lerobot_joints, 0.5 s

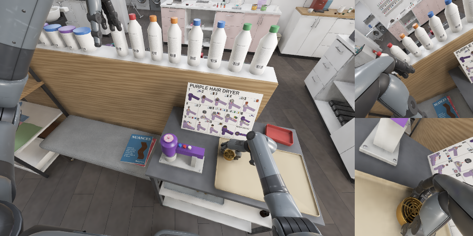R joints 14 14 -1 71 48 -66 -65, 555 -242 865, 1 2 -100, 55 84 2, 52, tips 17 12 123, 27 80 125, 6 80 124, -13 40 62. L joints 59 59 -12 113 64 -112 44, 562 251 1471, 0 0 -100, -100 0 0, 96, tips 17 13 122, 29 -106 123, 6 -107 125, -18 -107 121. Torso joints 872. Base. Camera 128 8 1624, 66 7 -75, 10 -99 0
{"right_j1.pos": 14.4, "right_j2.pos": 13.6, "right_j3.pos": -0.6, "right_j4.pos": 70.9, "right_j5.pos": 48.1, "right_j6.pos": -66.1, "right_j7.pos": -65.2, "right_grip.pos": 54, "right_thumb_x.pos": 16.6, "right_thumb_y.pos": 11.7, "right_thumb_z.pos": 123.4, "right_index_x.pos": 26.5, "right_index_y.pos": 79.6, "right_index_z.pos": 124.6, "right_middle_x.pos": 5.6, "right_middle_y.pos": 80.3, "right_middle_z.pos": 124.1, "right_ring_x.pos": -13.2, "right_ring_y.pos": 40.2, "right_ring_z.pos": 61.6, "left_j1.pos": 59.3, "left_j2.pos": 58.5, "left_j3.pos": -11.7, "left_j4.pos": 113.3, "left_j5.pos": 63.8, "left_j6.pos": -112.1, "left_j7.pos": 43.5, "left_grip.pos": 100, "left_thumb_x.pos": 16.8, "left_thumb_y.pos": 12.6, "left_thumb_z.pos": 122.0, "left_index_x.pos": 29.1, "left_index_y.pos": -106.0, "left_index_z.pos": 123.5, "left_middle_x.pos": 5.6, "left_middle_y.pos": -106.9, "left_middle_z.pos": 124.6, "left_ring_x.pos": -18.0, "left_ring_y.pos": -107.0, "left_ring_z.pos": 121.0, "t1.pos": 871.8, "forward.pos": 0.0, "left.pos": 0.0, "turn_left.pos": 0.0}

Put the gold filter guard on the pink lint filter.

{"right_j1.pos": 13.2, "right_j2.pos": 14.1, "right_j3.pos": -0.5, "right_j4.pos": 76.2, "right_j5.pos": 47.4, "right_j6.pos": -69.1, "right_j7.pos": -62.2, "right_grip.pos": 38, "right_thumb_x.pos": 17.9, "right_thumb_y.pos": 28.4, "right_thumb_z.pos": 121.5, "right_index_x.pos": 25.6, "right_index_y.pos": 70.1, "right_index_z.pos": 123.7, "right_middle_x.pos": 5.6, "right_middle_y.pos": 71.6, "right_middle_z.pos": 122.4, "right_ring_x.pos": -13.3, "right_ring_y.pos": 41.3, "right_ring_z.pos": 57.7, "left_j1.pos": 59.3, "left_j2.pos": 58.5, "left_j3.pos": -11.7, "left_j4.pos": 113.3, "left_j5.pos": 63.8, "left_j6.pos": -112.1, "left_j7.pos": 43.5, "left_grip.pos": 100, "left_thumb_x.pos": 16.8, "left_thumb_y.pos": 12.6, "left_thumb_z.pos": 122.0, "left_index_x.pos": 29.1, "left_index_y.pos": -106.0, "left_index_z.pos": 123.5, "left_middle_x.pos": 5.6, "left_middle_y.pos": -106.9, "left_middle_z.pos": 124.6, "left_ring_x.pos": -18.0, "left_ring_y.pos": -107.0, "left_ring_z.pos": 121.0, "t1.pos": 871.8, "forward.pos": 0.0, "left.pos": -0.1, "turn_left.pos": 0.0}
